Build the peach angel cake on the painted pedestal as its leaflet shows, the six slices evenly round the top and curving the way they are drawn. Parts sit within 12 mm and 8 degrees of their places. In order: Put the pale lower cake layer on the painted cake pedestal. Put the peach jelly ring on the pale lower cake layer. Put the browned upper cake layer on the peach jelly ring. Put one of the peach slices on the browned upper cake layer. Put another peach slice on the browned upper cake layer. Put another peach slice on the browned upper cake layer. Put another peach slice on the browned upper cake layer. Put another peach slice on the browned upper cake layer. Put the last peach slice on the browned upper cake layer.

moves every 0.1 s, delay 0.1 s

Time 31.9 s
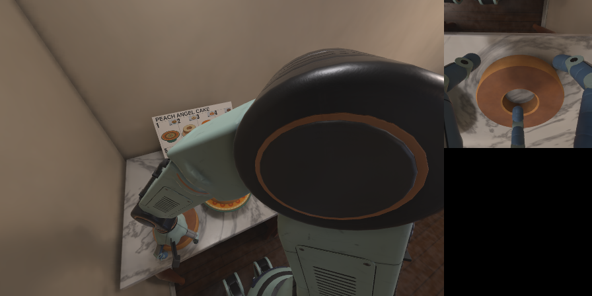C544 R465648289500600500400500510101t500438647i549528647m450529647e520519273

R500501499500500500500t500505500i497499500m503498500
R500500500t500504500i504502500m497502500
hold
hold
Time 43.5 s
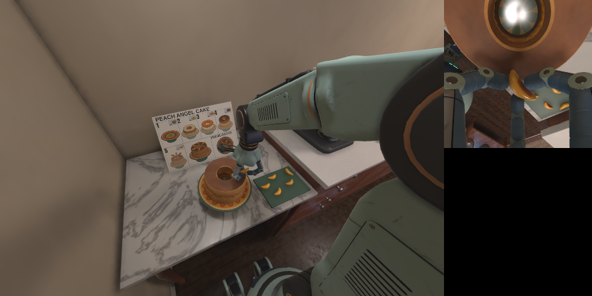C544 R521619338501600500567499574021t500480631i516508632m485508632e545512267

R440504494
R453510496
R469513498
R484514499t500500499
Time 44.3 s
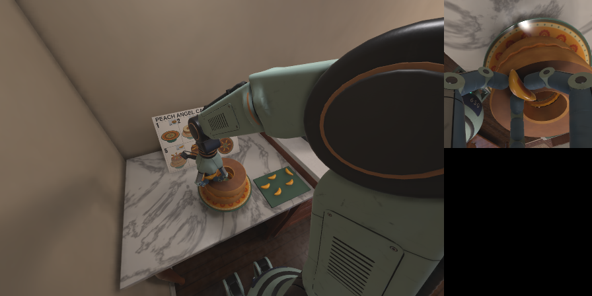C544 R492625335500600500567500574021t500479632i516508632m484507632e536516276

hold
R500501500i498500499m501501499
Rt500498500i502502500m498503500
Rt500496501i506504501m494505501
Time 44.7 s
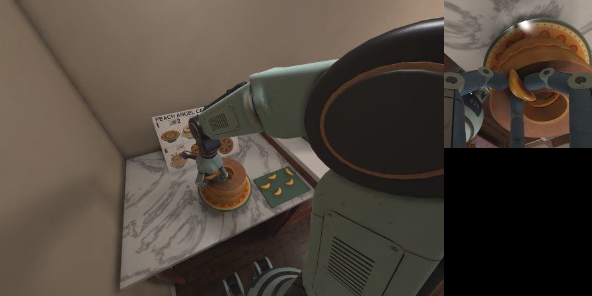C544 R492625335500600500567500574021t500479632i515508632m484508632e536516276

Rt500495501i507505501m494505501
Rm495503501
Ri503502500
hold
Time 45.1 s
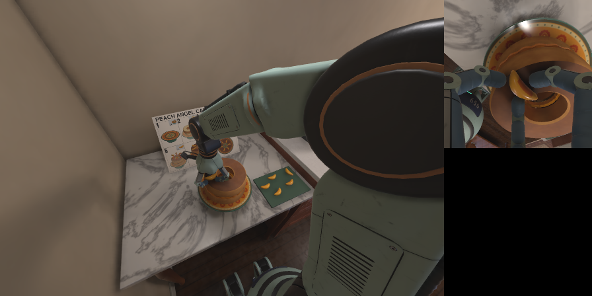C544 R492625335500600500567500574034t500475633i521512633m479513633e536516276

hold
R500489500t500495500i504502500m495503500
R501476500500499500500i505503500
R506461501t500495500
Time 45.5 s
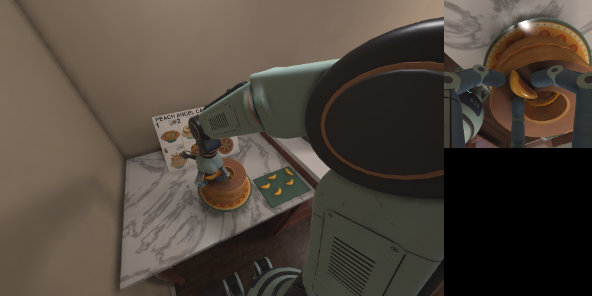C544 R492623335500600500567500574037t500473633i523513633m477513633e537515275

R513451502500498500500
R523446504500497500500
R531446505499496500500
R540449507499496500500
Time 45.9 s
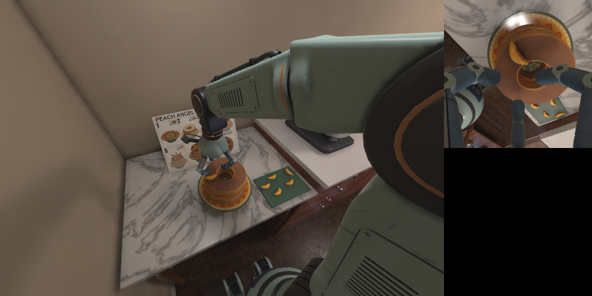C544 R498603336500600501564500577047t500468633i527516633m473516633e544512267

R547455508500496499500
R553465509500496499500
R558476509499495499500
R561492510500495499500
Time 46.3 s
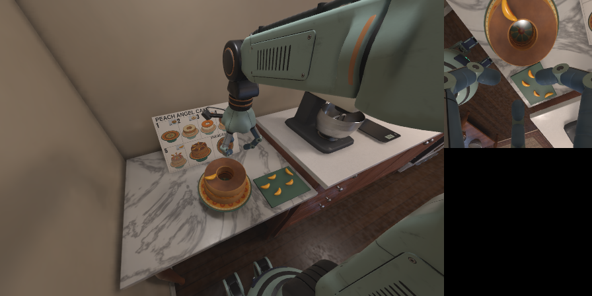C544 R517584339499600500559500580047t500468633i527516633m473516633e548511258

R560510510500496499500
R554530509500496498500
R546545508500496498500
R535555506500496499500
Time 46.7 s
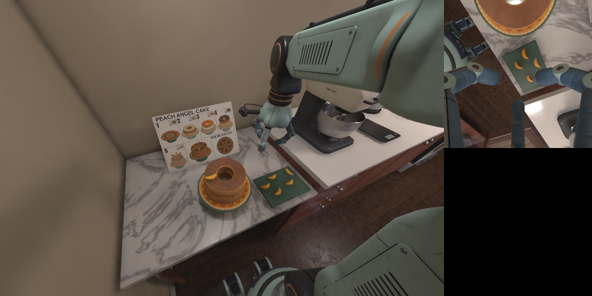C544 R543587343499600500554500584047t500468633i527516633m473516633e547511257

R527561504500495499500
R520565503500495499500
R515566502501496499500
R511567502501496499500
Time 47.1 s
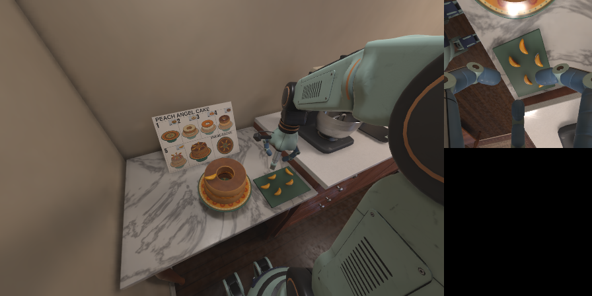C544 R555612345499600499548501588047t500468633i527516633m473516633e547512267

R507566501501496500500
R505563500500496500500
R503558500500496499500
R501546499
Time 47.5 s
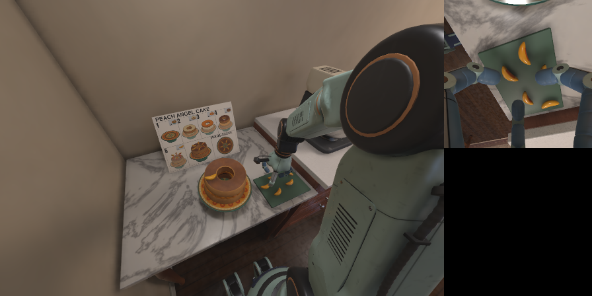C544 R559640345500600499543501591047t500468633i527516633m473516633e549517284

R500533499501499500500
R500517499
hold
hold
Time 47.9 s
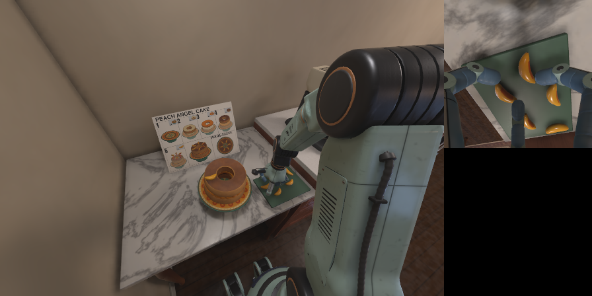C544 R559654345500600499540501591047t500468633i527516633m473516633e550522294

hold
R499508503
R498515506
R498517506500499500500
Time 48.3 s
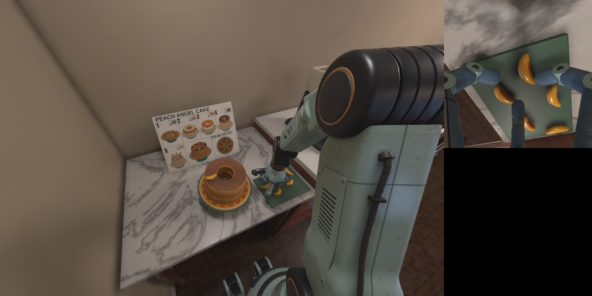C544 R559656346500600500540500591047t500468633i527516633m473516633e550523296

R498514504
R499509502
R500505500
R500502500
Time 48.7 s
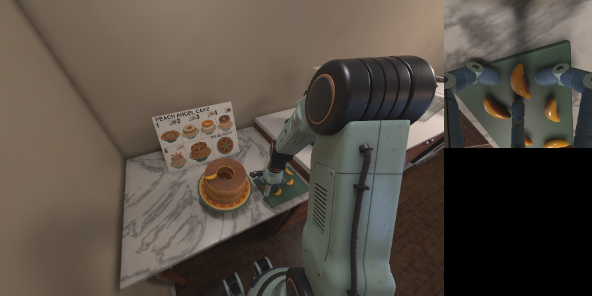C544 R558662348500600500540500592047t500468633i527516633m473516633e550526301

hold
Rm499500500
hold
Rt500505500i495497500m505497500
Rt500511500i490494500m510494500
Ri490494500m510494500
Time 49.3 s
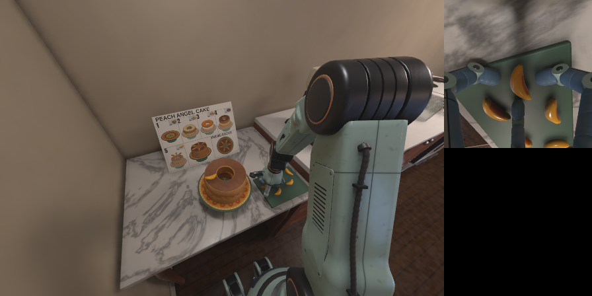C544 R558662348500600500540500592043t500470633i525515632m475515632e550526301

Rt500512500i490494500m510494500
Rt500510500i490494500m509494500
Rt500508500i496498500m504497500
Rt500496499i499499499m501500499
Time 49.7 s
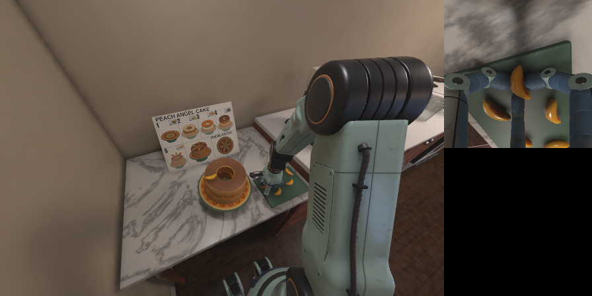C544 R558662348500600500540500592019t500483634i516509633m485509633e550526301

Rt500496498i498498497m502499497
hold
Ri498499498
hold
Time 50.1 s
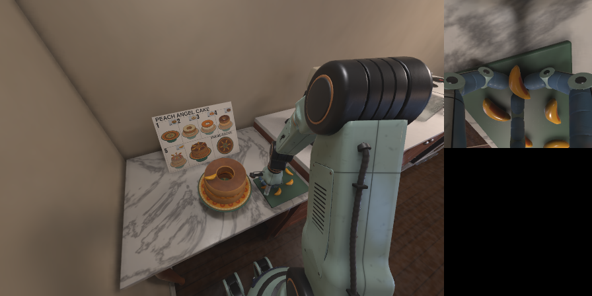C544 R558662348500600500540500592021t500479632i516508632m485508632e550526301

hold
R500490500
R500478500500499500500
R499463498500494500500
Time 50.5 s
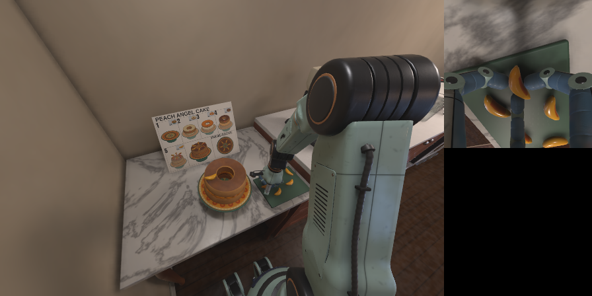C544 R558659347500600500539500592021t500479632i516508632m485508632e550525300

R498452496500488500500
R496445492500484500500
R494441488500482500500
R489441483499481500500
